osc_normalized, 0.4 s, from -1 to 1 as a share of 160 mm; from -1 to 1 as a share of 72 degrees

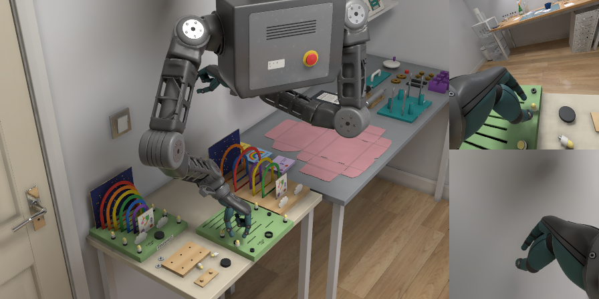R 377 131 403, 51 60 -61, 62 24 75, 11, tips 15 29 124, 15 65 126, 6 44 74, -10 40 66. L -60 154 64, -23 12 -97, 47 88 0, 12, tips 15 -28 124, 15 -66 125, 6 -44 74, -10 -40 66. Base. Camera -1454 685 1244, 82 -29 -50, -35 -94 -3

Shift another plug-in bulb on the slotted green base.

[0.000, 0.000, 0.000, 0.000, 0.000, 0.000, 0.77, 0.000, 0.000, 0.000, 0.000, 0.000, 0.000, 0.000, 0.000, 0.000, 0.000, 0.000, 0.000, -0.022, 0.013, -0.033, 0.000, 0.000, 0.000, 0.74, 0.000, 0.000, 0.000, 0.000, 0.000, 0.000, 0.000, 0.000, 0.000, 0.000, 0.000, 0.000, 0.000, 0.000, 0.000]
